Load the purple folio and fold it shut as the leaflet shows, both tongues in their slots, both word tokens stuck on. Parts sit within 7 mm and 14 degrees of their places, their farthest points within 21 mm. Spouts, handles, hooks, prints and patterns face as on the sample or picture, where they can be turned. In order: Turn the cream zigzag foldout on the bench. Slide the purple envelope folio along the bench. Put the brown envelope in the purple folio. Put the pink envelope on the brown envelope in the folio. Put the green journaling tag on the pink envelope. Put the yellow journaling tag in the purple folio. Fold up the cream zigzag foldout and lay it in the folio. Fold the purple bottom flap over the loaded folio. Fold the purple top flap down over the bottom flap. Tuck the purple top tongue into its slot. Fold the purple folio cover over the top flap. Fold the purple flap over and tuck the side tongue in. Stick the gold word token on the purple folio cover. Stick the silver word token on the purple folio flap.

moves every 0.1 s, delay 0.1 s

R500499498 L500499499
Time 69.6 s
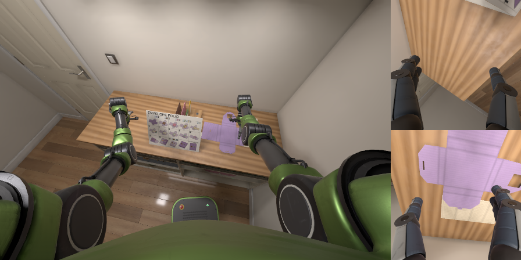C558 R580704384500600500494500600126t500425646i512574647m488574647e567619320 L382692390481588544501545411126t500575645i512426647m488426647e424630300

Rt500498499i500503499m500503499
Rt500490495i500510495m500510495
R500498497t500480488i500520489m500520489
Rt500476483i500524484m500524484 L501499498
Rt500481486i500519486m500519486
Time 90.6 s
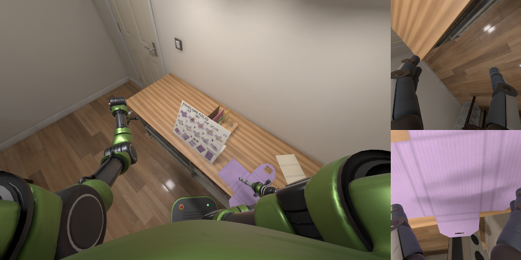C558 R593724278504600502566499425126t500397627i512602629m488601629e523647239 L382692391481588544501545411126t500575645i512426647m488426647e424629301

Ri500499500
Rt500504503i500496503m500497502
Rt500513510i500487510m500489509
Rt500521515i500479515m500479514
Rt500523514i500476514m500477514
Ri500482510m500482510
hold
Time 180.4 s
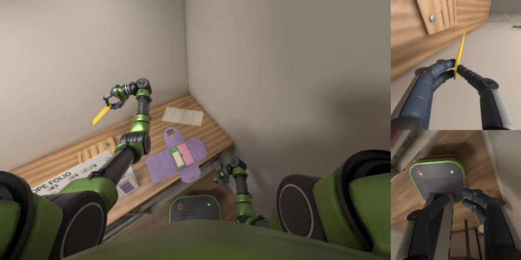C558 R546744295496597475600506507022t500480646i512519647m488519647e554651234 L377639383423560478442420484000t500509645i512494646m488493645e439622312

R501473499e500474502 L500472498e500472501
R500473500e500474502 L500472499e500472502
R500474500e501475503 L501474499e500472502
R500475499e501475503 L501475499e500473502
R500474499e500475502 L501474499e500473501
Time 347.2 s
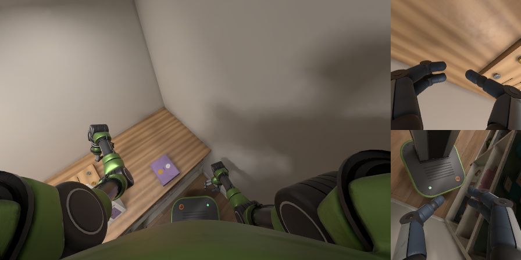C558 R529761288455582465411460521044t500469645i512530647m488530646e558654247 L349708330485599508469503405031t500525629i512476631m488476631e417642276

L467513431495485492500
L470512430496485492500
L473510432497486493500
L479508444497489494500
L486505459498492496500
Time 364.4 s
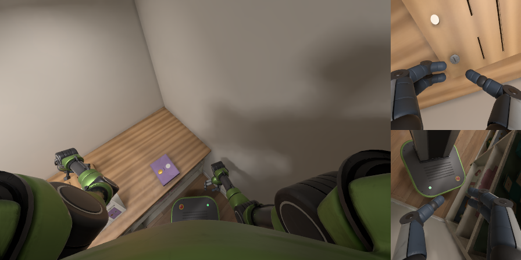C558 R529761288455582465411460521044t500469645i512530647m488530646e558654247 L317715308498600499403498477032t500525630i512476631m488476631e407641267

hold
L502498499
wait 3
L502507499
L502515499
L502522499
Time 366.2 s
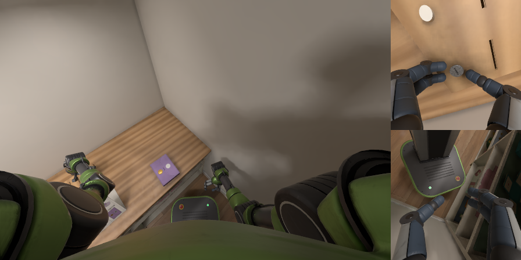C558 R529761288455582465411460521044t500469645i512530647m488530646e558654247 L318728308498600499403498477032t500525630i512476631m488476631e404639270

Lt500495500i500505500m500505500
Lt500494500i500505500m500505500
Lt500495500i500505500m500505500
Lt500499500i500505500m500505500
Lt500501499i500505500m500505500
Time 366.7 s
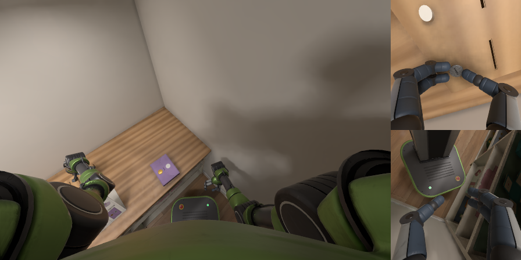C558 R529761288455582465411460521044t500469645i512530647m488530646e558654247 L318728308498600499403498477017t500518630i512484631m488484631e404639270

Li500505500m500505500
Lt500499499i500501499m500500499
Lt500496499i500501499m500501499
Lt500494498i500501499
Li500502499
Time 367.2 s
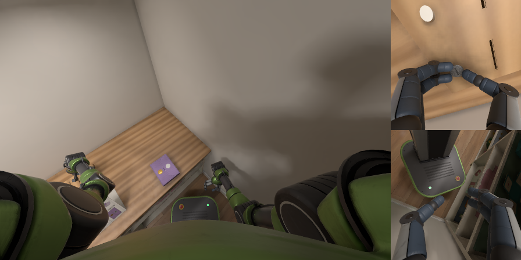C558 R529761288455582465411460521044t500469645i512530647m488530646e558654247 L318728308498600499403498477013t500518629i512487631m488487630e403639270

Li500503499m500502499
hold
Lt500499500i500502499m500501499
hold
hold
Lt500498499m500502499
Li500503499
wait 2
L501494499
L501487500
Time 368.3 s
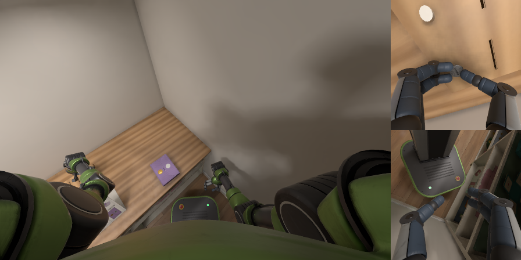C558 R529761288455582465411460521044t500469645i512530647m488530646e558654247 L318728308498600499403498477011t500516628i512487631m488487630e404639270

L504473501500501500500i500502499m500501499
L510464504500503501500
L529468513499510503500m500501500
L548478523497517504500
L563488529497522505500
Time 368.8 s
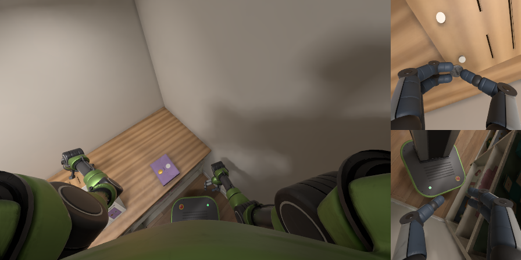C558 R529761288455582465411460521044t500469645i512530647m488530646e558654247 L326717312495600498401495487011t500516629i512488630m488487630e415645266

L569492531497524505500t500497499m500502499
L572494529499524504500
L573495526500523502500i500502499
L574496523500523501500
L574496521501523500500
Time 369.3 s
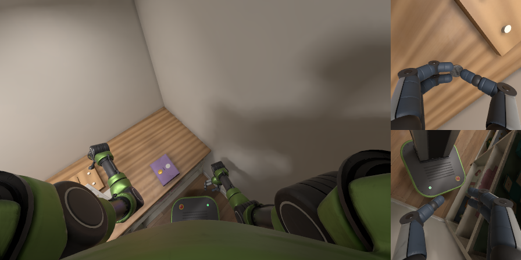C558 R529761288455582465411460521044t500469645i512530647m488530646e557654247 L353714324489599498402489519011t500516629i512488630m488487630e432651258

L574497518501524499500
L575498516501524498500
L576499512501524498500
L577500509502524497500
L577500505501525496500
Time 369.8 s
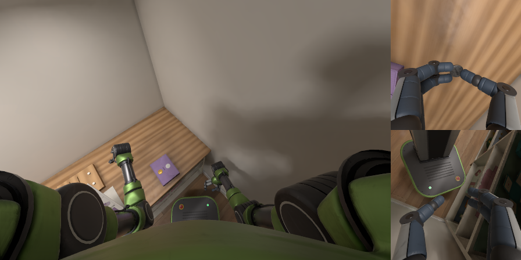C558 R529761288455582465411460521044t500469645i512530647m488530646e557654247 L389713332490599503418490556011t500516629i512488630m488487630e447654242

L577501502501525496500
L576502498500525496500
L576504493500526496500
L576504488499527496500
L575505483498528497500
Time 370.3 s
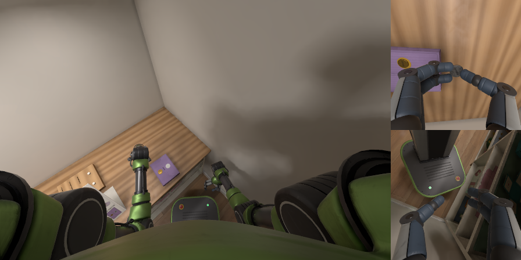C558 R529761288455582465411460521044t500469645i512530647m488530646e557654247 L423714331496600506445493583011t500516629i512488630m488487630e449653228

L573506478497528497500
L568506475497527498500
L554505477498523498500
L539504482498517499500
L523503488499510499500
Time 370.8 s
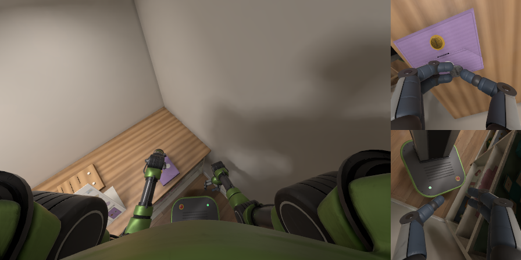C558 R529761288455582465411460521044t500469645i512530647m488530646e557654247 L449716322499600502479497598011t500516629i512488630m488487630e443651218

L513502494499506499500
Li500501500m500501500
hold
hold
hold
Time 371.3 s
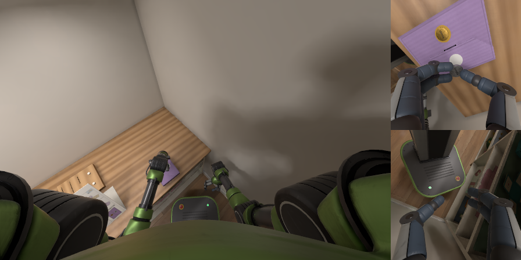C558 R529761288455582465411460521044t500469645i512530647m488530646e557654247 L453717321500600502484498599011t500515629i512487631m488487631e442650218

hold
hold
L499500499
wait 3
L500506499
L500513499
L500517499
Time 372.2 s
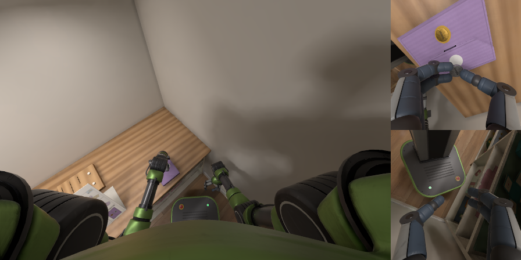C558 R529761288455582465411460521044t500469645i512530647m488530646e557654247 L452719321500600502484498599011t500515629i512487631m488487631e442650218

L500518499
L500517499
L500516499
L500513499
L500510499
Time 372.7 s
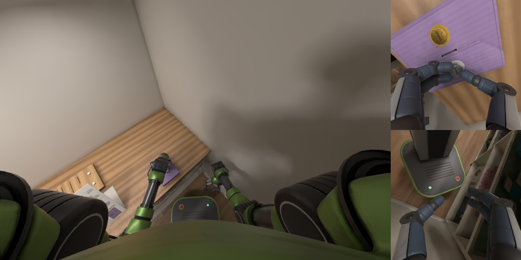C558 R529761288455582465411460521044t500469645i512530647m488530646e557654247 L452726320500600501484499599011t500515629i512487631m488487631e443651219

L500508499
L500507499t500498499
Lt500499500i500501500m500501500
Lt500501500i500499500m500499500
Lt500503500i500498500m500498500
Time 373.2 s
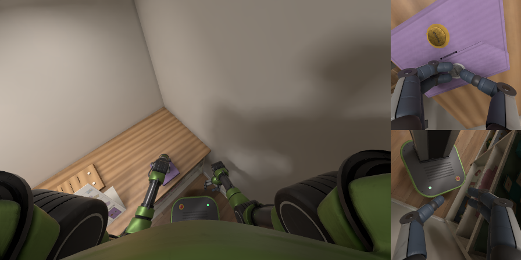C558 R529761288455582465411460521044t500469645i512530647m488530646e557654248 L452729321500600502484498599011t500515629i512487631m488487631e443651220

Li500497500m500497500
L500501500
hold
Lt500502501
hold
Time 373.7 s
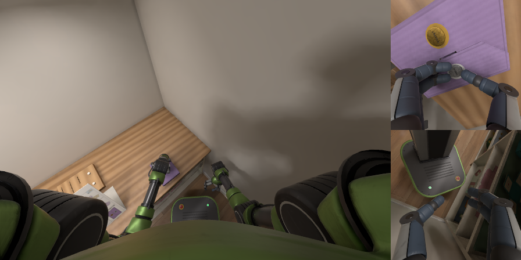C558 R529761288455582465411460521044t500469645i512530647m488530646e557654247 L452729321500600502484498599016t500517628i512485631m488485630e443651220

Lt500502501
Li500499501m500499501
hold
Lt500502502m500498501
L500500499501500501500
L499499499507500501500i500499500
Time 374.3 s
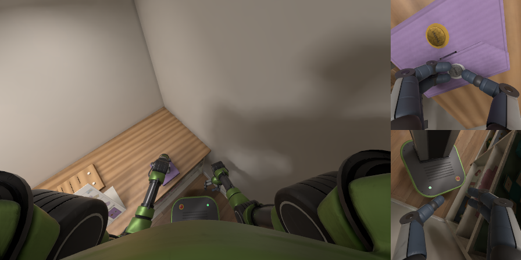C558 R529761288455582465411460521044t500469645i512530647m488530646e557654247 L452729321500600502484498599017t500518628i512484631m488484631e443651220

L499499500513500502500t500499501i500500499m500501500
L499498498518499503500t500498499i500502499m500502499
L501497497519500503500t500495497i500504498m500504498
L502498496514501502500t500494496i500506498m500506498
L502499496507501501500t500496498i500504499m500504499
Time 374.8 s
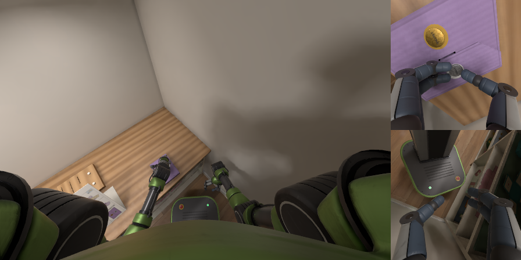C558 R529761288455582465411460521044t500469645i512530647m488530646e557654247 L452728321496598520483480597014t500517629i512485630m488485630e440649213

Lt500497499i500504499m500504499
L500500498t500499503i500501502m500502502
L500500497t500499503
L500500497499500500500t500502502i500500501m500499501
L500501498494500499500t500498499i500503499m500502499
